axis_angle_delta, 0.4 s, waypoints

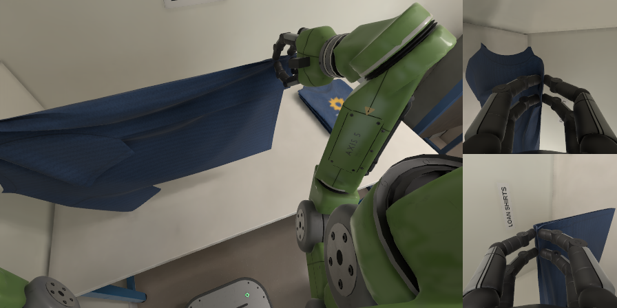R 476 -285 518, 85 0 -52, -52 0 -85, 1, tips 18 -12 146, 18 5 142, -18 7 143, -18 -10 145. L 474 311 517, 85 1 -53, 53 0 85, 0, tips 18 10 145, 18 -6 143, -18 -6 143, -18 9 145. Base. Head -20 54. Camera 100 -25 789, 55 -20 -81, -34 -94 0

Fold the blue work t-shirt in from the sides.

right position: -0.4 0.0 2.9; rotation: 0.05 -1.00 -0.01 3.4; gripper: 0.0; thumb: 0.0 2.5 -1.4; index: 0.0 -2.6 -1.7; middle: 0.0 -2.7 -1.7; ring: 0.0 3.1 -2.0
left position: -0.4 0.0 3.0; rotation: 0.04 -0.99 -0.14 3.4; gripper: 0.0; thumb: 0.0 -2.1 -1.2; index: 0.0 2.8 -1.8; middle: 0.0 2.8 -1.8; ring: 0.0 -3.2 -2.0
base: 0.0 0.0 0.0
